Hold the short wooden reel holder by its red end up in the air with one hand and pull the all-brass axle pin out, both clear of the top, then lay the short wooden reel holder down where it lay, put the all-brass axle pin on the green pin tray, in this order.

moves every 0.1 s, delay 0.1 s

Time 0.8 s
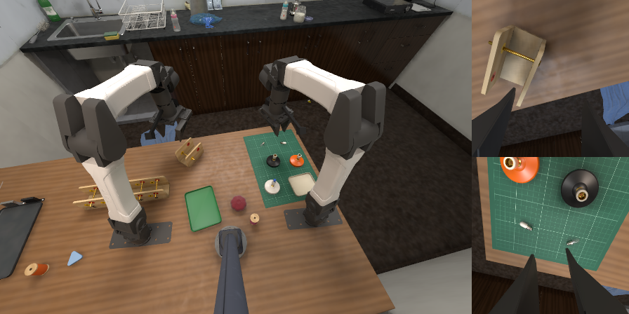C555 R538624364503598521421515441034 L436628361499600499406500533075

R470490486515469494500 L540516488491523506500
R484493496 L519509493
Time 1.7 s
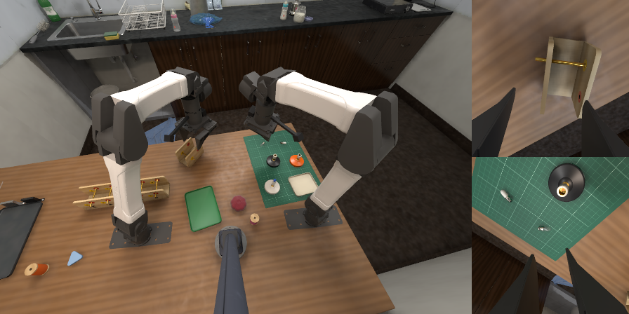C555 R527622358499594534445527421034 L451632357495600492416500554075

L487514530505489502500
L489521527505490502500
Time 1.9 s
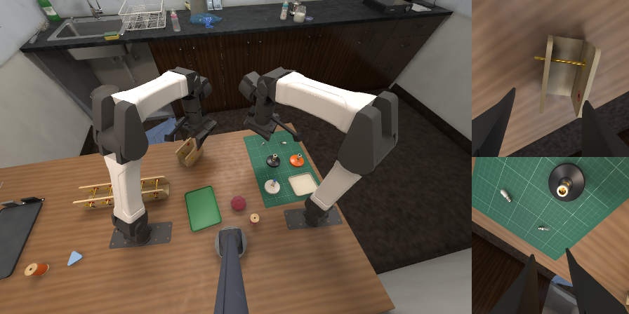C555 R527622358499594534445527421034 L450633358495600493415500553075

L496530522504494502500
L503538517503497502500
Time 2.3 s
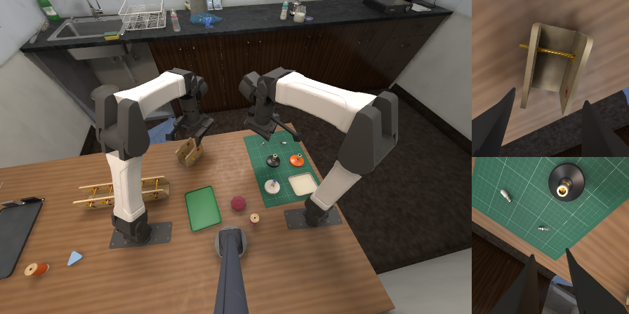C555 R527622358499594534445527421034 L449637364496600495412498547075

L503547506
L502538505499499502500
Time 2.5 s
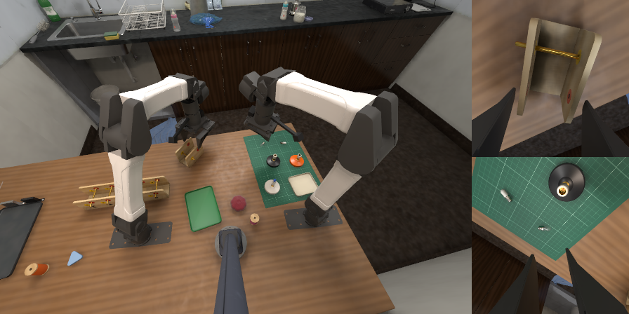C555 R527622358499594534445527421034 L449642364495600494412498547075

hold
L501519504
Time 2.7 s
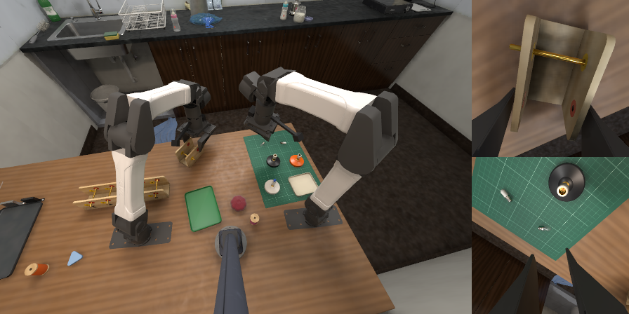C555 R527622358499594534445527421034 L449648364494600492412499547075

hold
hold
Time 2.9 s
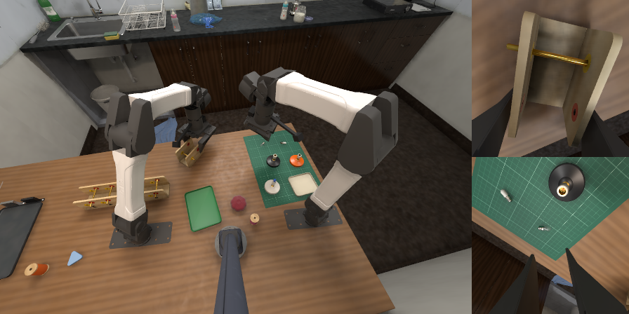C555 R527622358499594534445527421034 L450649365495600493412499547075

L500513500499499502473
hold
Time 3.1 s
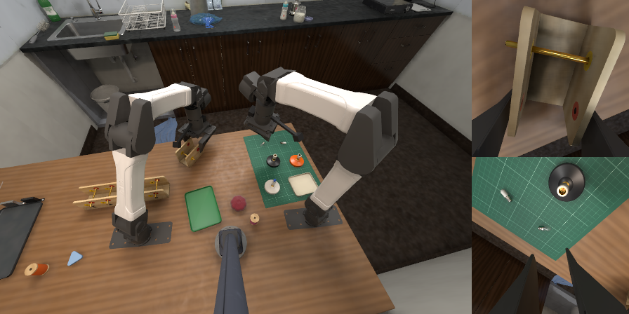C555 R527622358499594534445527421034 L450649365495600494412498547075

hold
hold
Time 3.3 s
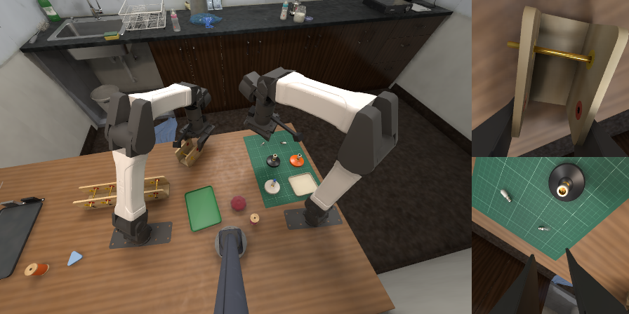C555 R527622358499594534445527421034 L450649366495600494412498547060

L499513499
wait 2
R491491498508489498500 L496491494495501501500
R479486491513478495500 L496471489492500500500
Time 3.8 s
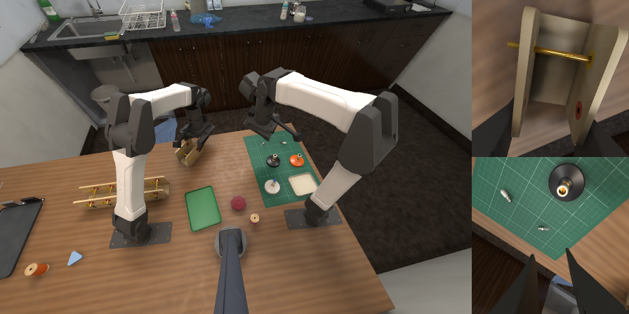C555 R527622358499594534445528421034 L450649366495600494412498547060

R463481479519463493500 L503456480492484498500
R450478468523452491500 L514448473494464496500
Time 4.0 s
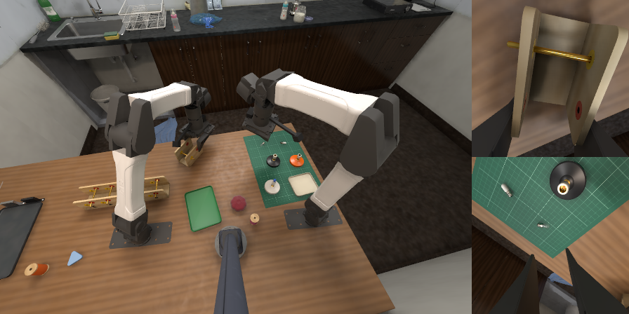C555 R524621356498593537453532418034 L449647365495600493411499547060

R443477463525446491500 L521454466495446494500
R439477462527443491500 L525457463496435493500
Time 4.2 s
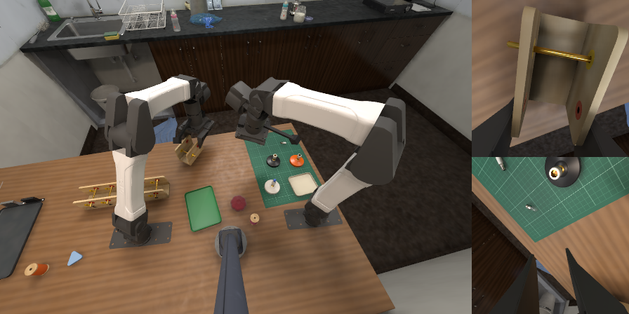C555 R516619350491589544476541412034 L451642363497599490407501536060

R435479462527443492500 L527457464497430493500
R431482461527443492500 L527461464494429493500
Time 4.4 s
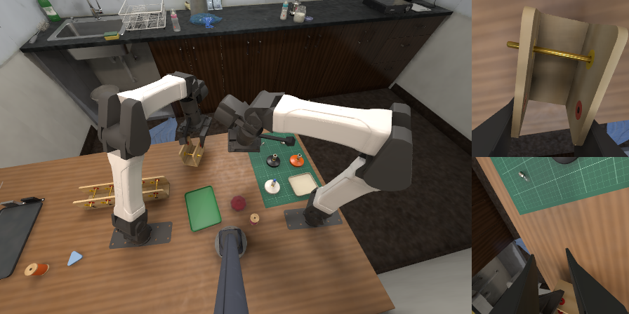C555 R506616342481585549503550414034 L454637359502599490400503509060

R428485460527444492500 L527467468491430494500
R426487460525446493500 L526473471488430494500
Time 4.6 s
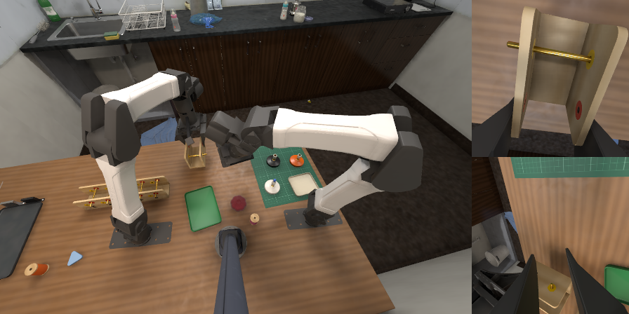C555 R496615335470581550528558424034 L457632354507599490402505479060

R431486460521452497500 L522476474486432495500
R439487464515461499500 L518477476486436495500
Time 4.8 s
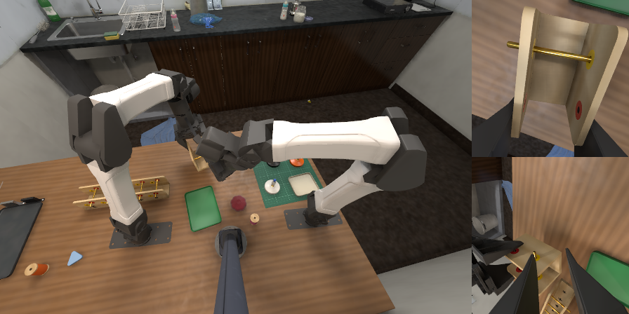C555 R486613328459577549548564440034 L459630349511599488413504452060

R456492474510473500500 L513479480488446495500
R471495485506483500500 L510481484491457496500
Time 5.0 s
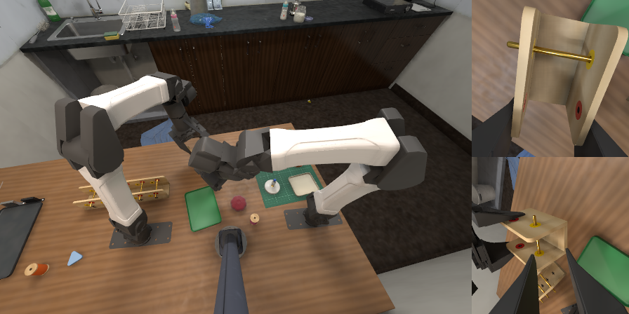C555 R478611323450574546558568454034 L461628345515598485429500429060

L508485490494470496500
hold
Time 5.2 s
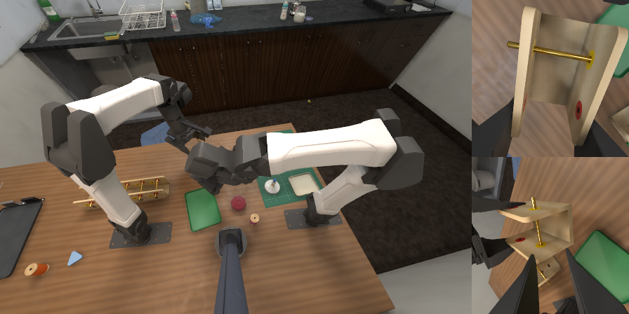C555 R476611321448573545561568460034 L462626343518597485444497417060

hold
R490498496
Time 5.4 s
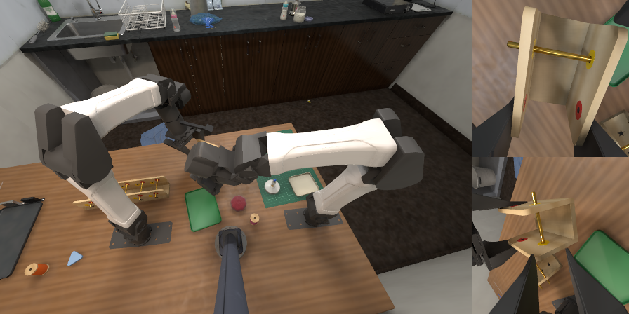C555 R475610321447572544562569462034 L462626342519597484451496413060

R489498495500498502500
R482496494502503507500
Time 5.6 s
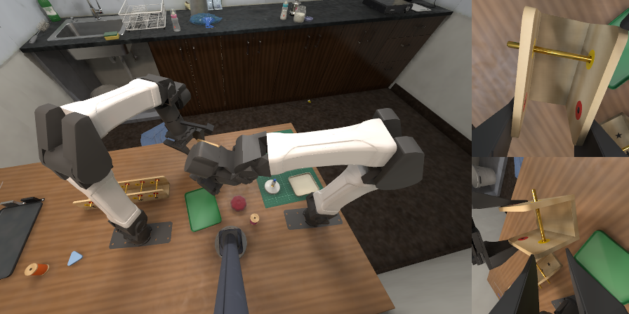C555 R475610321447572544562569462034 L462626342520597484453495412060

R473496493504508511500
R465505493504510513500
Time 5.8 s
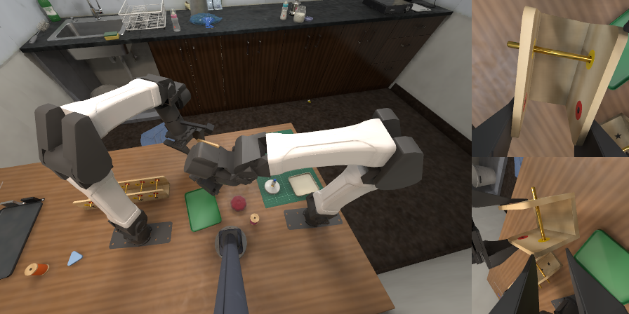C555 R474610321447572545562569463034 L463626342520597484453495412060

R462514496503509513500
R463523503500502510500
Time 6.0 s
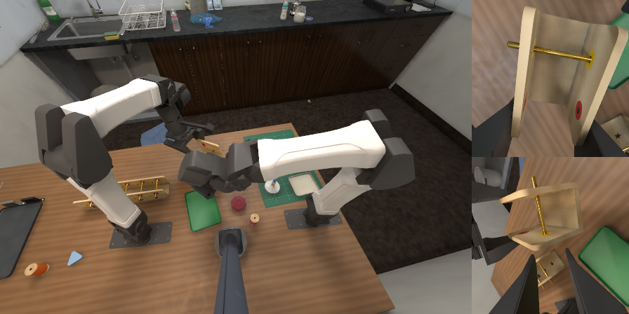C555 R470612319447570548559571462034 L462626342520597484453495412060

R470525511498495506500
R481515515497493505500
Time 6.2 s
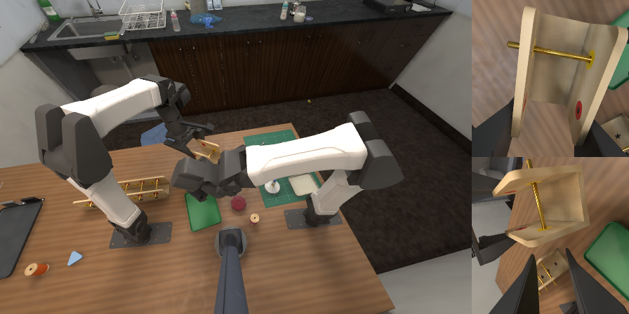C555 R466615320445567549555574462034 L462626342520597484453495412060

R493506518498493504500
R500499517
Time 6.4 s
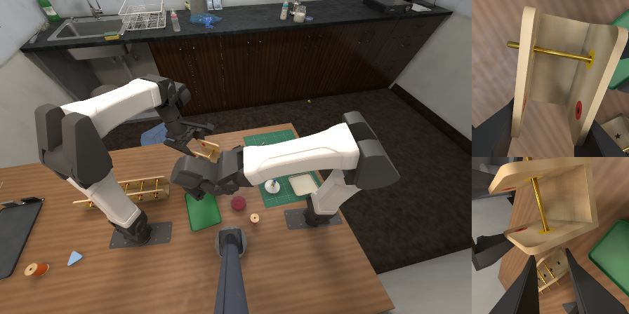C555 R464617322443567548554575462034 L462626342520597484453495412060

R504494513
R504491508500496504500
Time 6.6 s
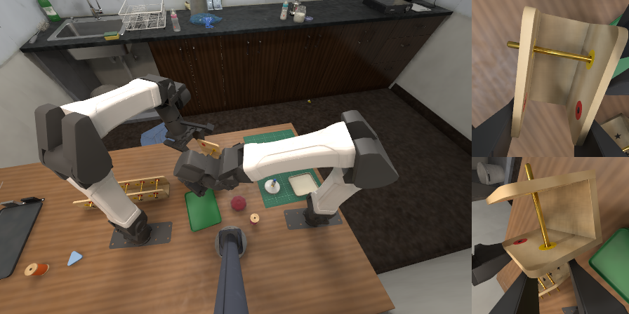C555 R464619325442567547555574462034 L462626342520597484453495412060

R502489505
R501491504500498504500
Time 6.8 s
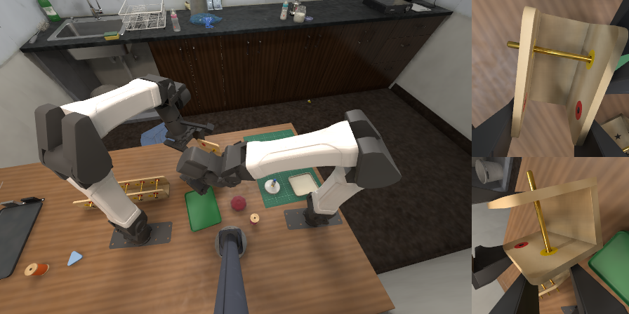C555 R465618326441567545555574462034 L463626343520597484454495412060

hold
R502496503
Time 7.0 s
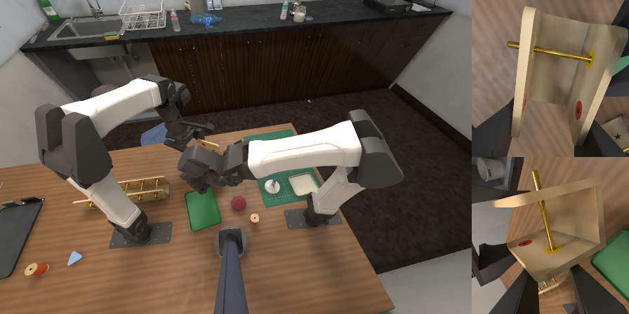C555 R465617326440566545555575463034 L463626343520597484454495412060

hold
R504496502500498502500
R505496502500497502500
